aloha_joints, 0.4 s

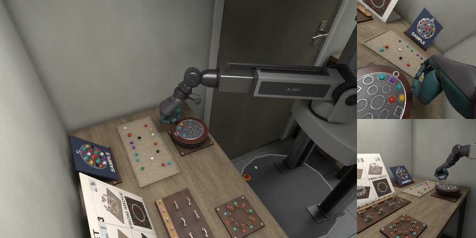R joints 20 91 106 16 -60 -30, 700 -179 80, -4 0 -100, 100 9 -4, 0, tips 18 37 104, 19 57 104, 7 33 76, -8 29 69, -17 30 61. Torso joints 592. Base. Camera 882 548 828, -21 -69 -69, -96 29 0
[0.355, 1.592, 0.106, 0.287, -1.051, -0.520, 0.00, 0.018, 0.037, 0.104, 0.019, 0.057, 0.104, 0.007, 0.033, 0.076, -0.008, 0.029, 0.069, -0.017, 0.030, 0.061, 0.592, 0.000, 0.000, 0.000]

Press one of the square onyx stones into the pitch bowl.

[0.400, 1.590, 0.050, 0.284, -1.091, -0.551, 0.00, 0.018, 0.040, 0.102, 0.019, 0.053, 0.101, 0.006, 0.033, 0.077, -0.008, 0.029, 0.068, -0.016, 0.031, 0.062, 0.592, 0.000, 0.000, 0.000]
